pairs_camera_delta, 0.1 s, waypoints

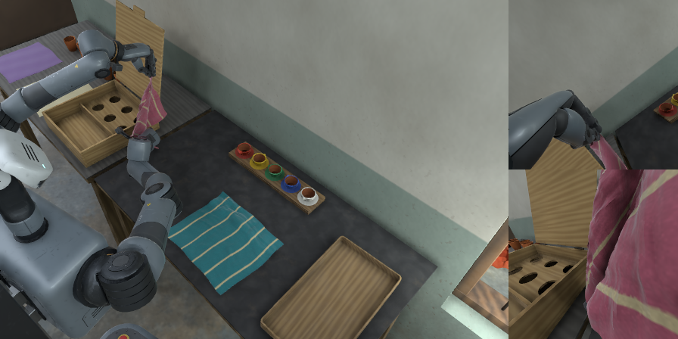R -437 -107 1610, -54 20 82, 59 -60 54, 0, tips 4 56 115, 22 34 118, 6 62 130, -14 60 120. L -339 -320 1381, 21 50 84, -69 68 -24, 0, tips 14 -40 124, 23 -47 124, 6 -48 125, -13 -47 121. Base. Camera 1945, 0 -68 -73

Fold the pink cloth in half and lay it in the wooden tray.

R: position x=-36 y=+3 z=-9 rotation rx=+0.4 ry=-2.5 rz=+0.0 thumb thumb_x=+17 thumb_y=+22 thumb_z=-13 index index_x=-1 index_y=-9 index_z=-6 middle middle_x=+0 middle_y=-28 middle_z=-14 ring ring_x=+0 ring_y=-4 ring_z=+0 | L: position x=-8 y=+0 z=-5 rotation rx=+0.2 ry=+0.5 rz=+0.2 thumb thumb_x=+6 thumb_y=-24 thumb_z=-10 index index_x=-1 index_y=+11 index_z=-5 middle middle_x=+0 middle_y=+7 middle_z=-4 ring ring_x=+0 ring_y=+0 ring_z=+0 | base forward=+0 left=+0 turn_left=+0.1
